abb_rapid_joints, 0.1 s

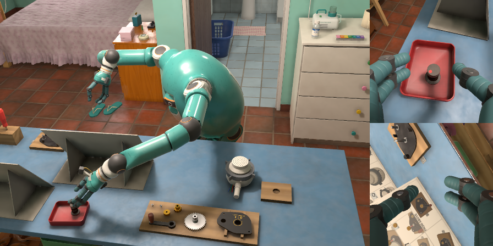R joints 101 58 -40 127 67 -99 -116, 519 -82 184, 57 20 -79, -76 -25 -61, 34, tips 0 -26 146, 12 25 147, -12 25 146. L joints 98 90 -79 69 -49 32 -127, 720 476 110, 75 -27 -60, -35 -94 -2, 56, tips 0 37 145, 12 -36 147, -12 -36 147. Torso joints 360. Base. Camera 675 1635 1155, -28 -77 -57, -92 38 -6
T_ROB_R: MoveAbsJ [101.2,57.6,-40.3,126.6,66.8,-99.2,-115.6], vmax, fine, tool0;
T_ROB_R: g_MoveTo 34.0;
T_ROB_R: Set_thumb [0.0,-26.1,145.6];
T_ROB_R: Set_index [11.5,24.9,146.9];
T_ROB_R: Set_middle [-11.5,25.3,146.4];
T_ROB_L: MoveAbsJ [98.2,90.4,-78.8,69.1,-49.2,32.2,-126.6], vmax, fine, tool0;
T_ROB_L: g_MoveTo 55.8;
T_ROB_L: Set_thumb [0.0,36.8,145.4];
T_ROB_L: Set_index [11.5,-35.8,146.7];
T_ROB_L: Set_middle [-11.5,-36.4,146.9];
Set_torso [360.2];
Set_base [0.0,0.0,0.0];

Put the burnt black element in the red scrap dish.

T_ROB_R: g_MoveTo 33.7;
T_ROB_R: Set_thumb [0.0,-26.0,145.7];
T_ROB_R: Set_index [11.5,24.8,147.0];
T_ROB_R: Set_middle [-11.5,24.7,147.1];
T_ROB_L: MoveAbsJ [99.7,96.8,-78.2,73.5,-50.1,35.9,-123.9], vmax, fine, tool0;
T_ROB_L: g_MoveTo 56.5;
T_ROB_L: Set_thumb [0.0,36.9,145.4];
T_ROB_L: Set_index [11.5,-36.2,146.7];
T_ROB_L: Set_middle [-11.5,-36.8,146.9];
Set_base [-0.1,0.0,0.0];
